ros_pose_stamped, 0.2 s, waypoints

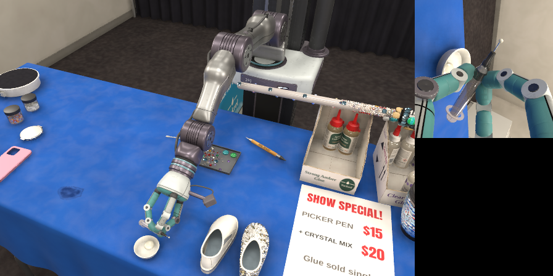R 744 -26 62, 87 -3 -49, 42 -45 78, 5, tips 0 -16 124, 5 3 118, -5 3 118. Camera 1089 259 670, -70 -32 -64, -41 91 -1
pose: {position: {x: 0.7443, y: -0.0257, z: 0.0617}, orientation: {x: 0.740, y: 0.443, z: 0.423, w: 0.277}}
gripper: {position: 0.0046}
thumb: {thumb_x: 0.0000, thumb_y: -0.0160, thumb_z: 0.1238}
index: {index_x: 0.0048, index_y: 0.0028, index_z: 0.1183}
middle: {middle_x: -0.0048, middle_y: 0.0028, middle_z: 0.1182}

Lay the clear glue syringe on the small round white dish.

pose: {position: {x: 0.7480, y: -0.0191, z: 0.0524}, orientation: {x: 0.711, y: 0.508, z: 0.387, w: 0.294}}
gripper: {position: 0.0096}
thumb: {thumb_x: 0.0000, thumb_y: 0.0092, thumb_z: 0.1093}
index: {index_x: -0.0114, index_y: -0.0067, index_z: 0.1040}
middle: {middle_x: 0.0109, middle_y: -0.0065, middle_z: 0.1049}
